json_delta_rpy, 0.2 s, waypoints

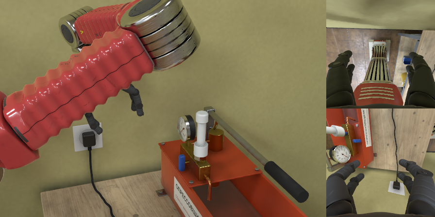R 320 -545 275, 0 -29 -96, 1 96 -29, 89, tips 18 -55 147, 18 50 147, -18 50 147, -18 -50 147. L 399 -16 327, 0 0 -100, 0 -100 0, 126, tips 18 74 147, 18 -74 147, -18 -74 147, -18 74 147. Camera -634 -329 726, 86 -30 -40, -33 -94 0

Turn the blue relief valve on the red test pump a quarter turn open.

{"right": {"position": {"x": -25.0, "y": -32.2, "z": -19.8}, "rotation": {"roll": -5.6, "pitch": -0.1, "yaw": 0.0}, "grip": 0.59, "thumb": {"thumb_x": 0.0, "thumb_y": 7.0, "thumb_z": 0.0}, "index": {"index_x": 0.0, "index_y": -11.0, "index_z": 0.0}, "middle": {"middle_x": 0.0, "middle_y": -11.0, "middle_z": 0.0}, "ring": {"ring_x": 0.0, "ring_y": 11.0, "ring_z": 0.0}}, "left": {"position": {"x": -0.1, "y": 0.0, "z": 0.0}, "rotation": {"roll": 0.0, "pitch": -0.1, "yaw": 0.0}}}
